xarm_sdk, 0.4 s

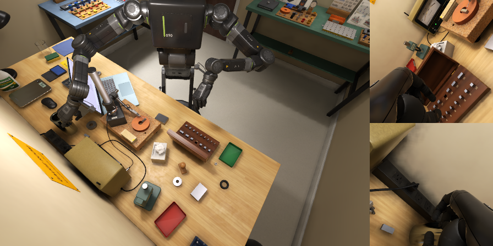R 495 -532 910, -17 -22 -96, 79 -62 0, 11, tips 17 28 106, 18 65 108, 6 43 74, -10 40 66, -21 39 60. L 401 142 972, 18 19 -97, -72 70 0, 6, tips 15 -32 124, 16 -62 126, 7 -44 74, -10 -40 66, -21 -40 59. Base. Camera 987 37 1712, -54 3 -84, -2 100 4
right.set_servo_cartesian([495.4, -531.7, 910.3, 179.7, 16.0, 51.9])
right.set_gripper_position(97)
right.move_thumb(17.3, 28.4, 106.4)
right.move_index(17.5, 65.4, 107.6)
right.move_middle(6.4, 43.3, 74.0)
right.move_ring(-9.7, 40.1, 66.0)
right.move_little(-21.3, 38.9, 59.6)
left.set_servo_cartesian([400.7, 142.3, 972.2, 179.9, 15.0, -134.3])
left.set_gripper_position(50)
left.move_thumb(15.1, -32.1, 124.4)
left.move_index(15.6, -61.7, 125.7)
left.move_middle(6.5, -43.9, 74.4)
left.move_ring(-10.0, -40.1, 65.9)
left.move_little(-21.0, -39.6, 59.4)
base.move(0.0, 0.0, 0.0)

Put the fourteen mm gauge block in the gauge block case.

right.set_servo_cartesian([495.6, -531.3, 856.6, 179.5, 15.9, 51.8])
right.set_gripper_position(98)
right.move_thumb(17.0, 28.7, 106.2)
right.move_index(17.4, 65.3, 107.6)
right.move_middle(6.3, 43.3, 73.8)
right.move_ring(-10.2, 40.2, 66.1)
right.move_little(-21.0, 38.7, 59.3)
left.set_servo_cartesian([400.3, 142.1, 972.4, 180.0, 15.0, -134.3])
left.set_gripper_position(45)
left.move_thumb(15.0, -32.2, 124.4)
left.move_index(15.0, -61.5, 125.7)
left.move_middle(6.5, -44.0, 74.4)
left.move_ring(-10.1, -40.1, 65.6)
left.move_little(-20.7, -39.6, 59.4)
base.move(0.1, 0.0, 0.0)
